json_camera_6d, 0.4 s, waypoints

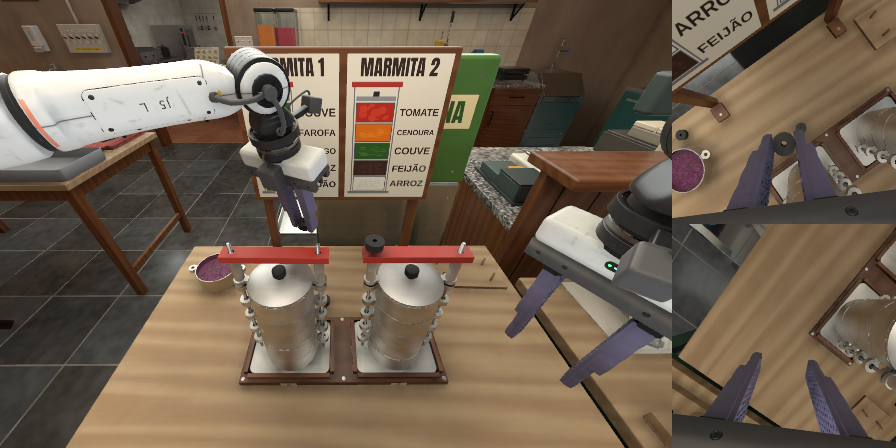R 251 151 311, 0 79 61, -50 -53 69, 55. L -62 -4 503, 12 63 77, 89 28 -37, 26. Base. Head 0 37. Camera 546, 0 -80 -61
{"right": {"position": [0.251, 0.151, 0.311], "rotation": [-0.866, 0.301, -0.399, -0.500, -0.528, 0.687], "gripper": 0.055}, "left": {"position": [-0.062, -0.004, 0.503], "rotation": [0.448, -0.722, 0.527, 0.886, 0.280, -0.369], "gripper": 0.026}, "base": [0.000, 0.000, 0.000], "head": [-0.002, 0.651]}

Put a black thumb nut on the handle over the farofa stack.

{"right": {"position": [0.251, 0.151, 0.311], "rotation": [-0.866, 0.301, -0.399, -0.500, -0.528, 0.686], "gripper": 0.055}, "left": {"position": [-0.035, -0.025, 0.387], "rotation": [0.549, -0.678, 0.489, 0.825, 0.344, -0.448], "gripper": 0.016}, "base": [0.000, 0.000, 0.000], "head": [-0.002, 0.650]}
